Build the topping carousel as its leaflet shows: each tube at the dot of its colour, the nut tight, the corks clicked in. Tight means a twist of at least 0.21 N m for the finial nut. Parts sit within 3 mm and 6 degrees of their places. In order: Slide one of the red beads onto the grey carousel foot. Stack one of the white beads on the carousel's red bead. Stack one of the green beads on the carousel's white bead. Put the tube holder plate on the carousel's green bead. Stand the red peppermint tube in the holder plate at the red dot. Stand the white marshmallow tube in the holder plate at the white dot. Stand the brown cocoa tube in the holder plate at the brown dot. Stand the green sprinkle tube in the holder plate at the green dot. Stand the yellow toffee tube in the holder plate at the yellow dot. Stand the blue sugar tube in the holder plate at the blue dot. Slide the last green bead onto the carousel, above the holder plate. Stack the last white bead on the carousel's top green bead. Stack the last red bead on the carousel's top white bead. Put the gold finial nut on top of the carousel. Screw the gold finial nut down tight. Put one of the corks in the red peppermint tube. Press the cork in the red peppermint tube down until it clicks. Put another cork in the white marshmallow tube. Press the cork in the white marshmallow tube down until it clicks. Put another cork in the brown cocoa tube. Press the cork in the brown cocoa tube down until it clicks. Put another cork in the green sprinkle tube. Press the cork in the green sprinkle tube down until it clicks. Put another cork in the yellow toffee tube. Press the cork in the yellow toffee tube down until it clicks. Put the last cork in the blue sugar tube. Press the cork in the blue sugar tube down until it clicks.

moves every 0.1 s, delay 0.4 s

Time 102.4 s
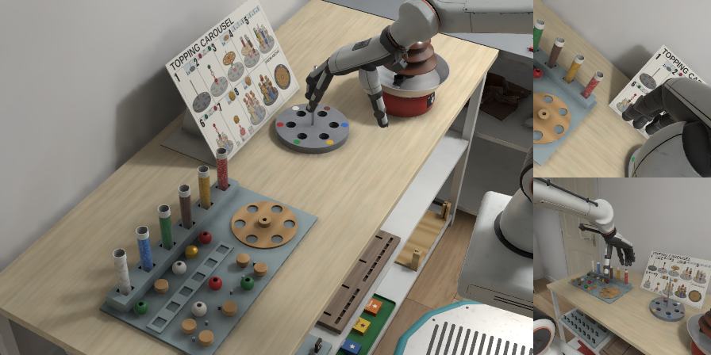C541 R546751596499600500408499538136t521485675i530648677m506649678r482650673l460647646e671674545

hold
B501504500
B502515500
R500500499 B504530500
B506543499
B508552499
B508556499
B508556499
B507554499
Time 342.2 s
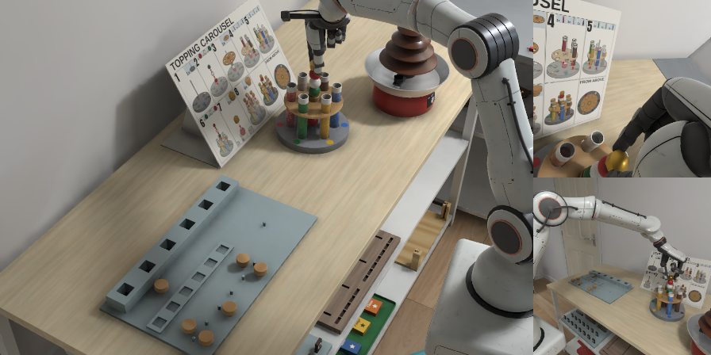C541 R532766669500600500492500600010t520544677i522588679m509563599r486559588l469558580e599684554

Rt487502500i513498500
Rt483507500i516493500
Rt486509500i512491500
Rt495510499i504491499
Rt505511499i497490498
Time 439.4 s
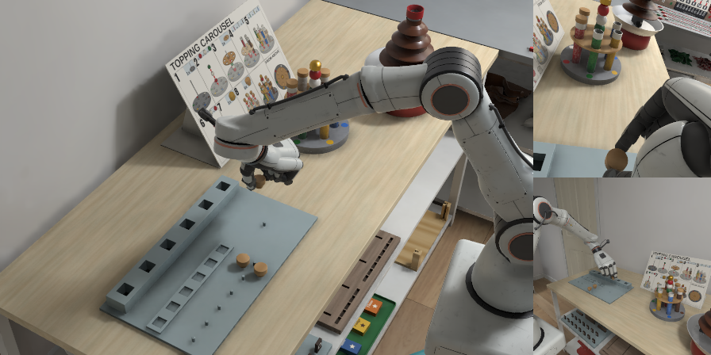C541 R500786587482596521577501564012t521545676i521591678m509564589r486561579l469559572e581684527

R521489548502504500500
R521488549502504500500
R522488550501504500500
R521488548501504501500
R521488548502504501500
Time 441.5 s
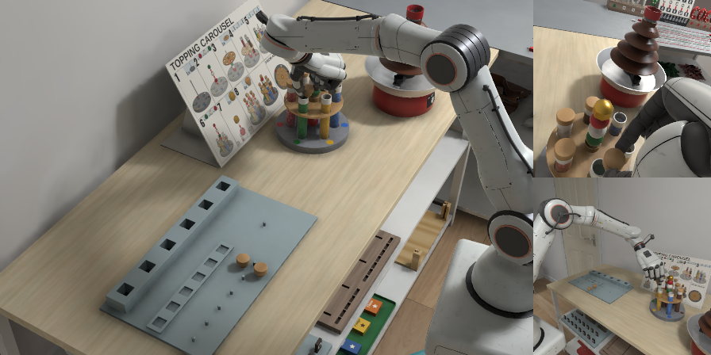C541 R527773652485595527587500549011t521545676i522591678m509564589r486561579l469559572e586688550

R493504509t501512497i502488497
R494506507
R499505502
R501504499
R501504499
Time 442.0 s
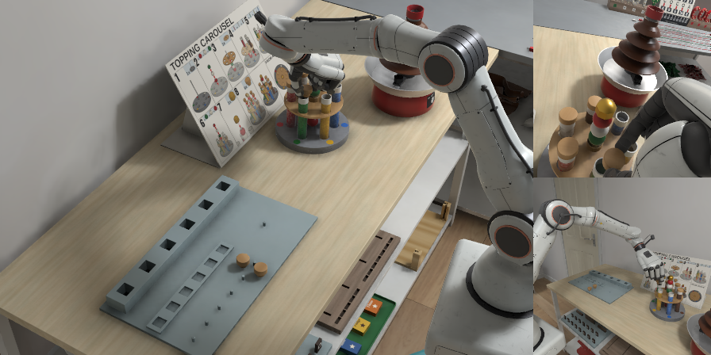C541 R526775654485595527587499549010t521546676i522591678m509564589r485561580l469559573e585690551

R500504499
R501503499
hold
R501499500
hold
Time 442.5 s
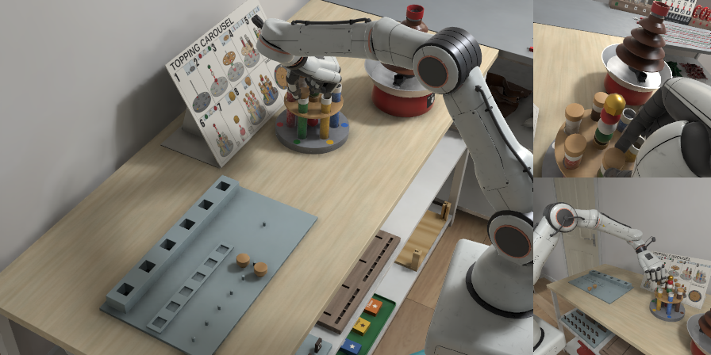C541 R525778655485595527587499549010t521546676i522590678m509564589r485561580l469559573e584691552

hold
Rt501508498i501491498
Rt500503499i500497499
Rt500499500i500501500
Rt500499500i500501500
Rt500498500i500502500
Rt500498500i500502500
Rt500498500i500502500
Rt500496500i500501500m500500503r500499502l500499502
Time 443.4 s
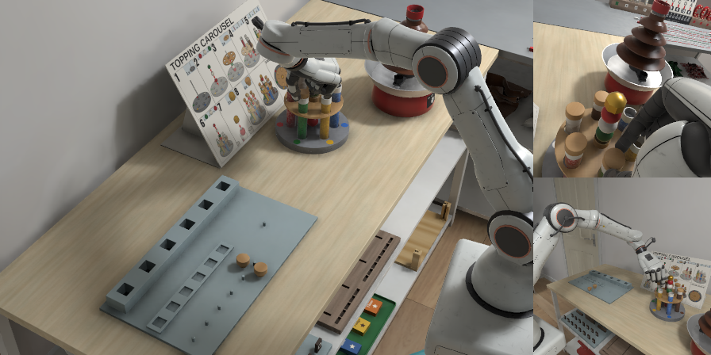C541 R525778655485595527587500549013t521545676i522592678m509564589r485561580l469559573e584691552

Ri500499500m500498509r500500505l500500505
Rm500499506r500498505l501498505
Ri499499500m500499509r500497509l501497508
Rm500499507l501497505
R501497499m500499507r500499506l501498504
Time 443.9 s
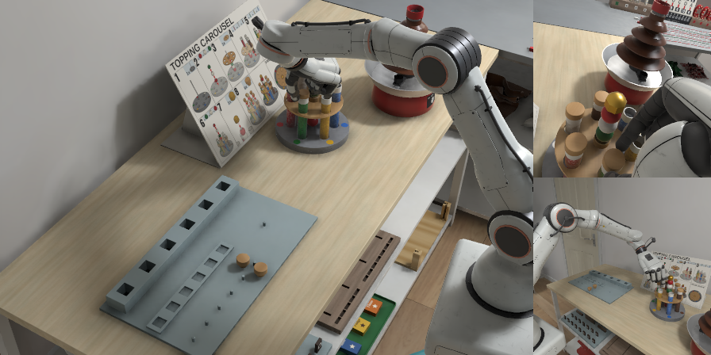C541 R525778655485595527587500549018t521540676i522595678m509563593r485560582l468559575e584691552

R501492499m500500503l501500502
R500487499m500501503r500500502l501500502
R500485500
R501487500r500500501
R501492499
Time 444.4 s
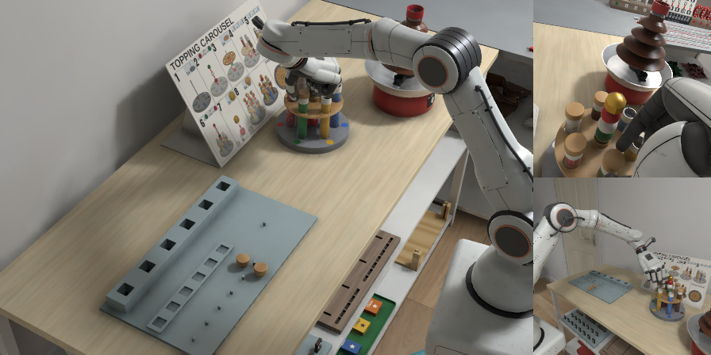C541 R525777655485595527587500549017t521540676i521594678m509561604r486557592l470555583e584691552

hold
hold
R501499500
hold
hold
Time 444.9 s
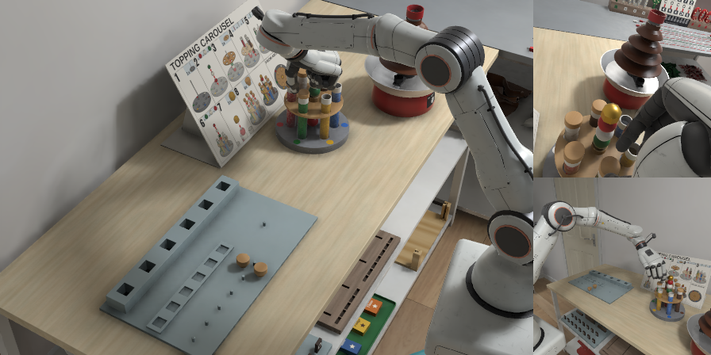C541 R525772654485595527587500549017t521540676i521594678m509562605r486557594l470555584e585690551

hold
R501499500i501500500m499500500
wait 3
Rt501504500i500496500
hold
Rt500504500i500495500
Rt500503500i500495500
Rt500503500i500495500
Rt500503500i500495500
Rt500503500i501495500
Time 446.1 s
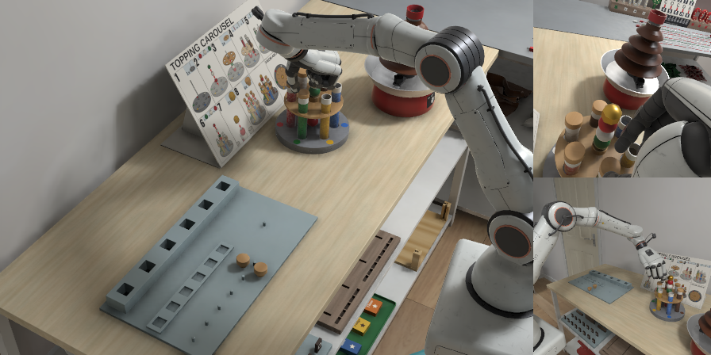C541 R525772655485595527587500549012t521543676i523591678m508562605r486557594l470555584e585690552

Rt500503500i501494500
Rt500504500i500494500
Rt500504500i500494500m501500500
Rt500504500i500494500
Rt499504500
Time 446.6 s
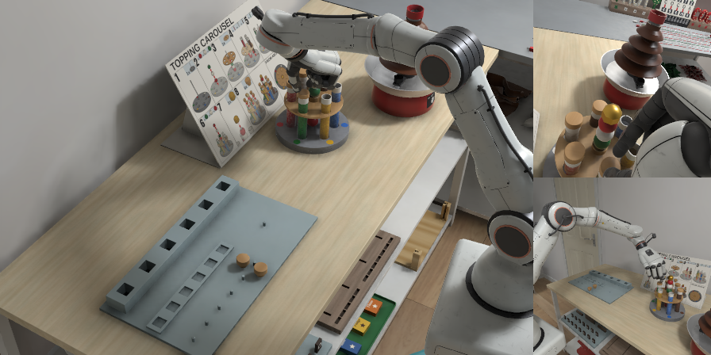C541 R525772655485595527587500549004t522548676i524583678m508562605r486557594l470555584e585690552

Rt499504500i500497499
Rt500504500
R501500499t500504500
R501502499t500503500
R501504499t501503499i501495499m500500499r500500499l500500499
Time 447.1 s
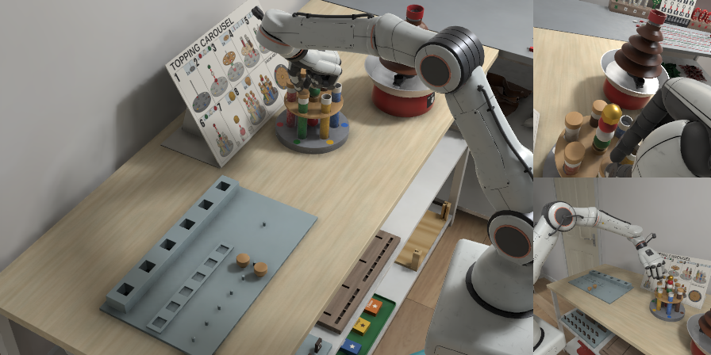C541 R525772655485595527587500549000t521554676i524574679m509562605r486557594l470555584e585690552

R501505499t501503499m500500496r500500496l500501497
R501505500m500499495r500500496l501501496
R501505499t500504499m500500495r500500496l501501496
R501505499m500500496r500501497
R501508499i500496499r500501497l500501498
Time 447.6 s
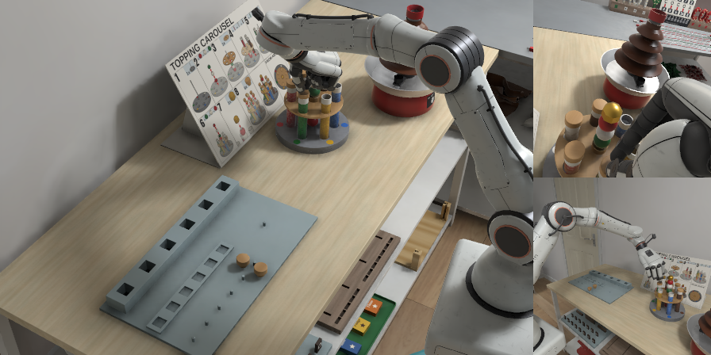C541 R525773655485595527587500549000t521557677i524574679m509562605r486557593l470555584e584690552

R500510499i500497499m500500498
R500512499t501508498i501493498
R501514499t501511497i501491497m500501497r500501497l500501498
R500500500500500500500m500500496r500501496l500501497
R500499499499500500500t501509497i501495498m500500496l500501497
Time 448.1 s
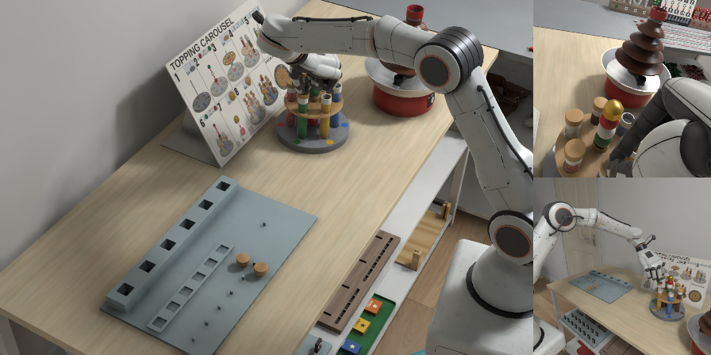C541 R525775655485595528587499549000t521556677i524573678m509562598r486558587l470557579e584690552

R500500500m500500498r500501498l501500499
Rt501510497i501492497
Rt501511497i502490497m500501499r499501498l501500499
Rm500501498r499501498l500501498
R501500499m500501497r500501497l500501498
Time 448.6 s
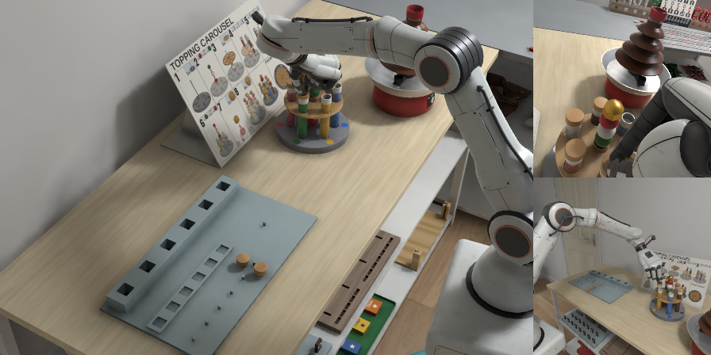C541 R525775655485595528587499549000t521557677i524573678m509562593r486559583l469558575e584690552

R501494499t501503499i500498499m500500499r500501500l501500500
R501487499t500502499i499500500m500499505r500499504l501498504
R501483499t500502499i500501500m500498509r500498507l501497506
R501485499m500499509r500498508l500498506
R501491500t501505498i501499499r500499505
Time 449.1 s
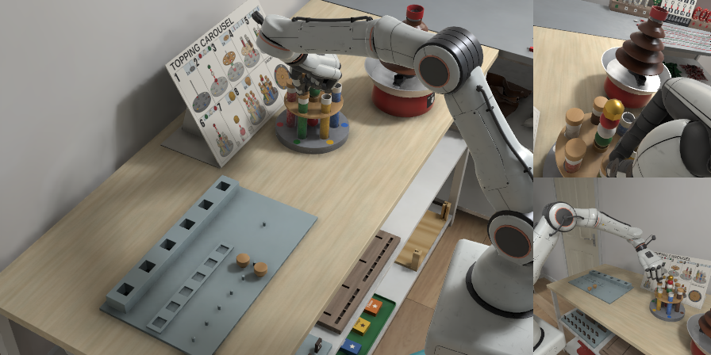C541 R525775655485595527587499549000t521557677i524573678m509564590r486560580l469559573e584690552

R501496500500501500500t501504499i500501500m500500503l501500502
Rt500504499m500500502r500500502l501500502
hold
hold
Ri499503501m500500501
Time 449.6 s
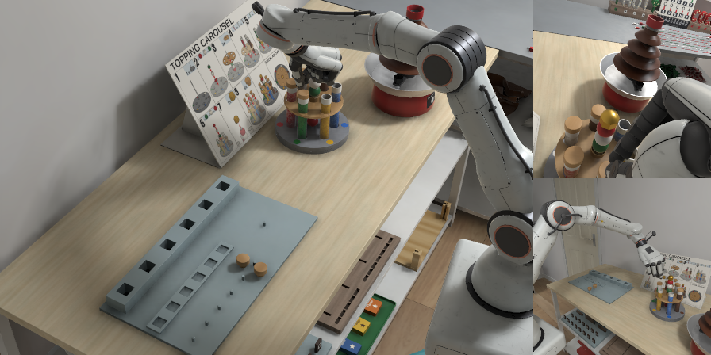C541 R525768655485595527587499549000t521554677i525571678m509562601r486558590l469556581e585689551

hold
Ri500502500
Rt501505498i501498499m500500498r500500499l500500499
Rr500500498l500500498
R500496497t500497499i499503500m500500499r500500499l501500499
R499494494500499500500t500485501i498515501m500500503r500499502l501500502
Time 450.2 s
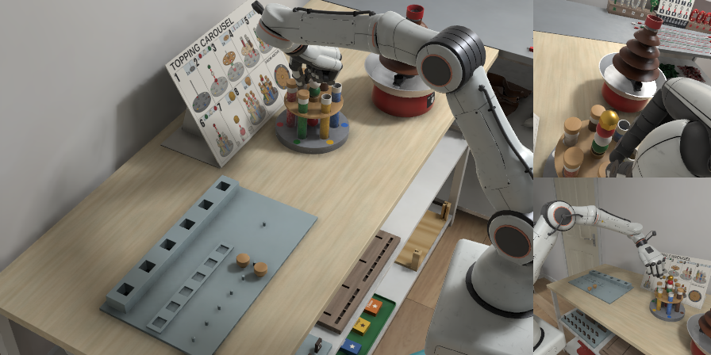C541 R525768655485595527587499549000t521556677i524575679m509562603r486558591l470556582e585689551

R497497483500498500500t500479501i497526502m500500504r500500503
R495503472499497500500t500482501i498519500r500500503l500500503
R492508460500496500500t500491500r500500502
R490513453500495500500
R489515449499495500500
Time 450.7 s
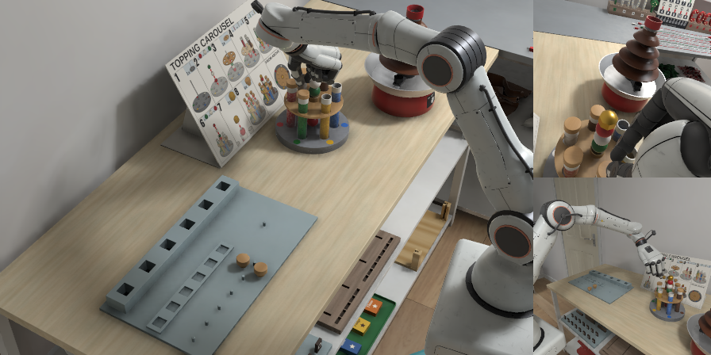C541 R525767653485595527587499550004t521548676i523584679m509562603r486557591l470556582e586688549

R489514450499495500500t500501500
R489514449499495500500t500501500
R490513450499495500500
R490512450498494500500
R490512450498494500500
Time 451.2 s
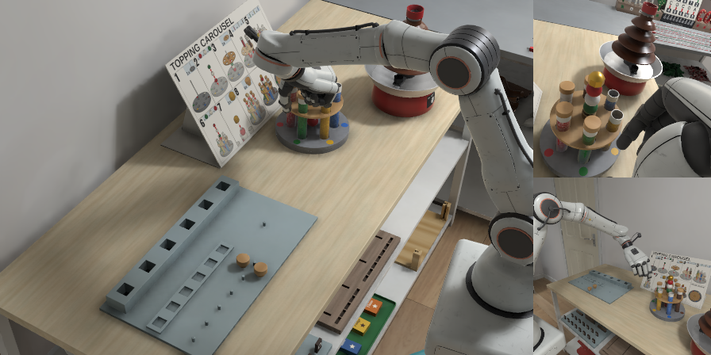C541 R519774630483595526582500557024t521535677i521598679m509562605r486557594l470556585e589682538

R489512450499495500500
R489512449499495500500
R489511449499494500500
R490511450498494500500
R490512450498495500500
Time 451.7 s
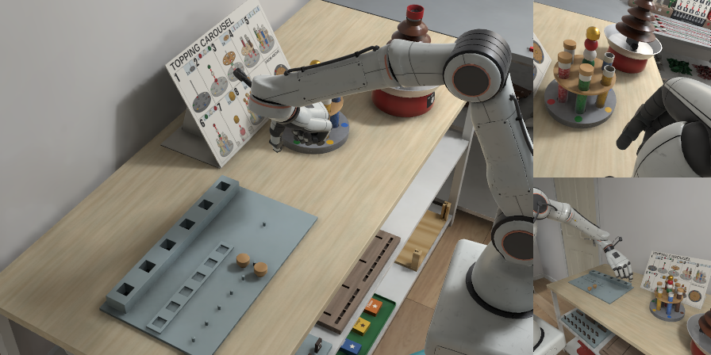C541 R513781602480595524576500565023t521536677i521598679m509562605r486557594l470556585e591679528

R489512450499495500500
R489512449499494500500
R489511449499494500500
R489511450499495500500
R489512450499495501500
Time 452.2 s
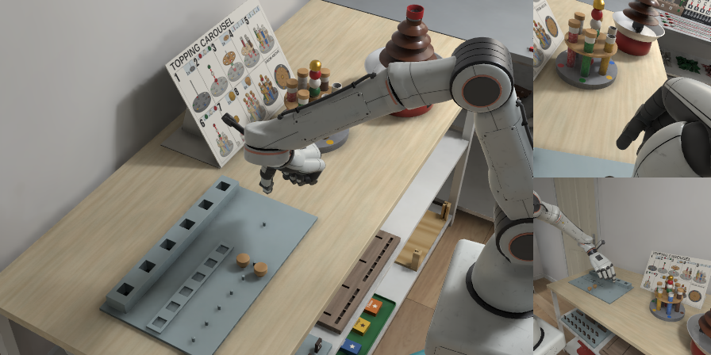C541 R506788574479595522569499572023t521536677i521598679m509562605r486557594l470556585e589679520

R489513452498494501500
R491514457498495501500
R493513468499496500500
R496511481
R498506492498499501500
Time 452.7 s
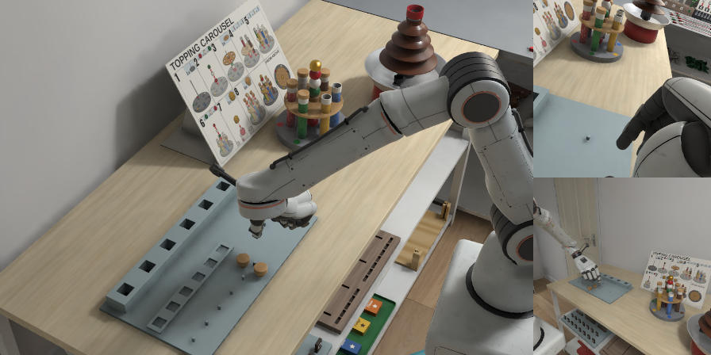C541 R500795546476595520562499578023t521536677i521598679m509562605r486557594l470556585e585681511

R500502499
hold
R501499501
R501500501
R503507505
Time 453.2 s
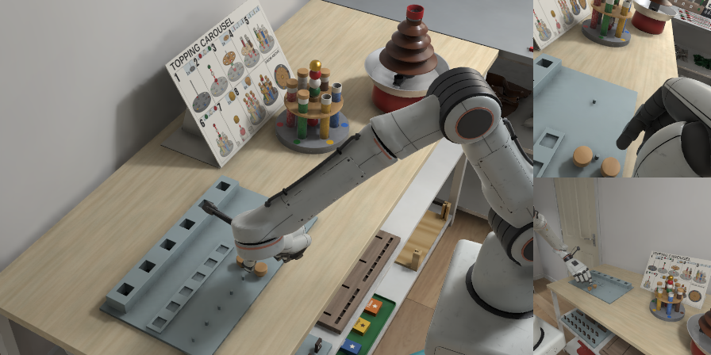C541 R497800534475595518558500581023t521536677i521598679m509562605r486557594l470556585e581683508

R505514508
R505518508
R504518505
R502515503
R502512501
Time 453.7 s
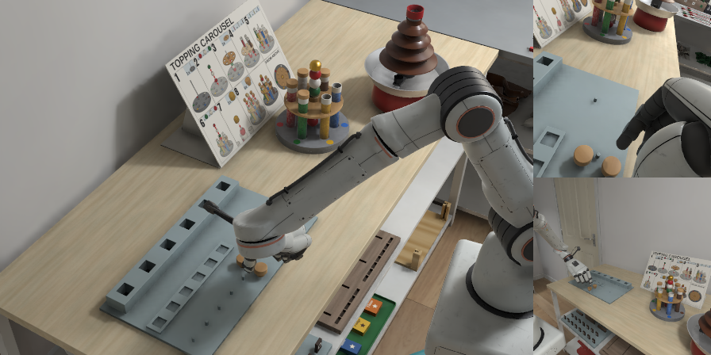C541 R498803535475595518558500581023t521536677i521598679m509562605r486557594l470556585e581684508

R502507500
hold
R501499501
hold
hold
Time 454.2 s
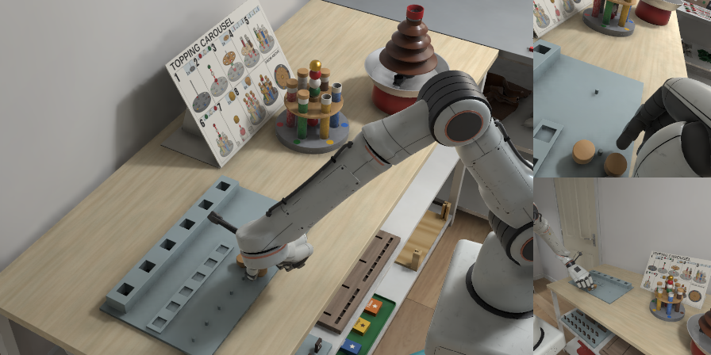C541 R498812537475595518558500581023t521536677i521598679m509562605r486557594l470556585e577686508

hold
hold
R501499501
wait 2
Rt500503500i500496500
Rt500508500i500494500
Rt500511500i500494500
Rt500504500i500493500
Rt500504500i500494500
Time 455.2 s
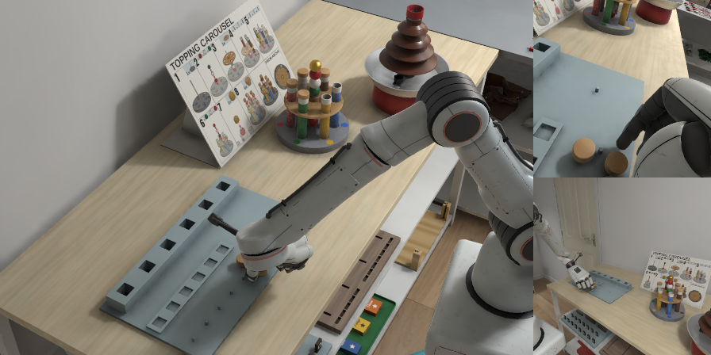C541 R498812537475595518558500581022t521536677i522598679m509562605r486557594l470556585e577686508

Rt500502499i500495498r500500499l500500499
Rt501507498i501493497m500500496r500500496l500500497
Rt501508497i501493497l501500496
R501498501t501509498m500500495r500500496l501501496
R501490501i501493498m500500495r500500496l501501496
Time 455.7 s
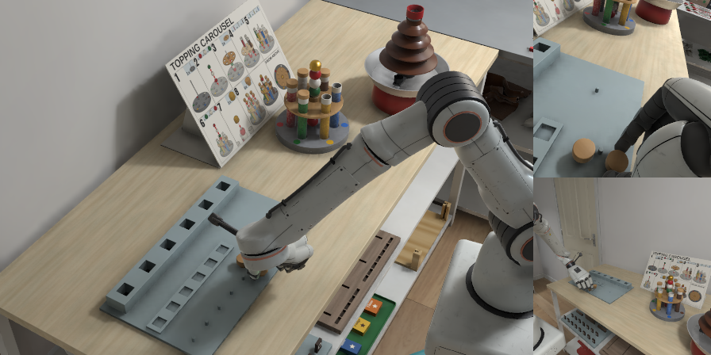C541 R498812537475595518558500581012t521543677i521590679m509562605r486557594l470556584e577686508

R501483501i501492498r500500496l501501497
R503482505t501507498m500500496r500501496l500501497
R505485512m500500496r500501496l500501497
R510485524500502499500
R513485535m500500496r499501496l500501497
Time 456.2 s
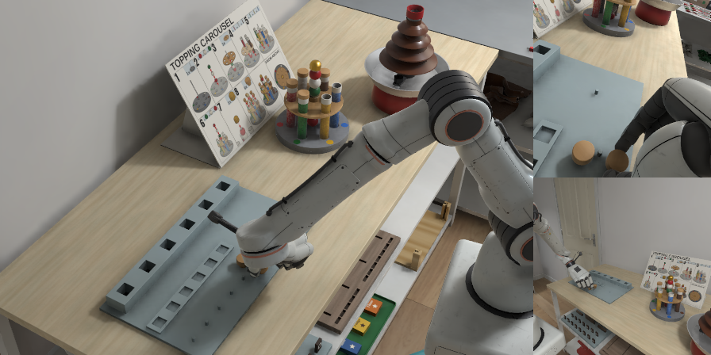C541 R499808537475595517558501581011t521544677i522590678m510562598r486557587l470557578e579685509

R516486543500503500500m500500496l500501497
R519487546500503500500
R519487547500503500500m499502498r500502498
R519487547501504500500
R518487547501504499500
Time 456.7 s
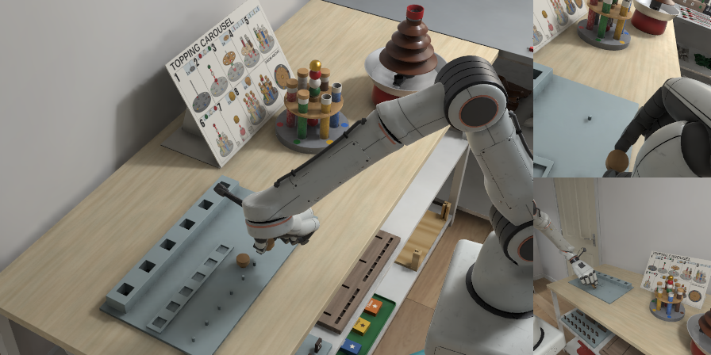C541 R504800551476595518560501580011t521544676i522590678m510562591r486559581l469559573e586680514

R519487548501504499500
R518487548501503500500
R518487547501503500500
R519487547501504500500
R519487547501504500500
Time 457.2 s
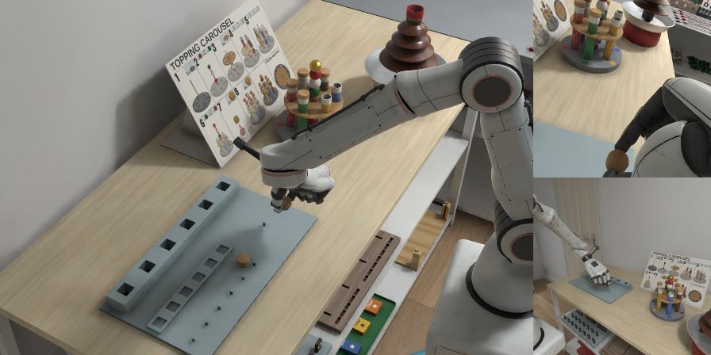C541 R514794577477596518565501576012t521544676i522590678m509564589r486560579l469559572e595677522

R518487547502504500500
R518487547502503500500
R518487546501503500500
R518486547502504500500
R518486548502504500500
